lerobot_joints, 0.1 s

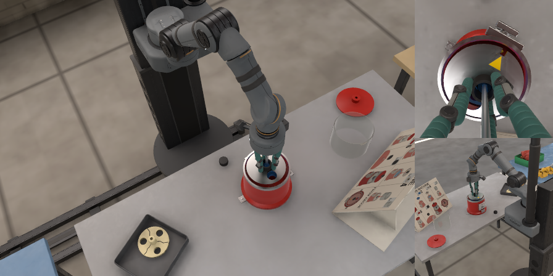R joints 5 -14 43 92 -14 53 -75, 619 51 159, -1 0 -100, -94 34 1, 32. Torso joints 809. Base. Camera 1151 -306 1305, -52 18 -83, 47 87 -11
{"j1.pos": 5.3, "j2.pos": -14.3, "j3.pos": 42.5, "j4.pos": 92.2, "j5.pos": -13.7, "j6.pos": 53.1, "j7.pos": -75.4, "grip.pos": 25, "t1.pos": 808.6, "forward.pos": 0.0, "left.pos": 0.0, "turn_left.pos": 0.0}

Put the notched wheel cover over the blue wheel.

{"j1.pos": 5.3, "j2.pos": -14.3, "j3.pos": 43.0, "j4.pos": 92.3, "j5.pos": -13.6, "j6.pos": 52.7, "j7.pos": -75.3, "grip.pos": 15, "t1.pos": 808.6, "forward.pos": 0.0, "left.pos": 0.0, "turn_left.pos": 0.0}
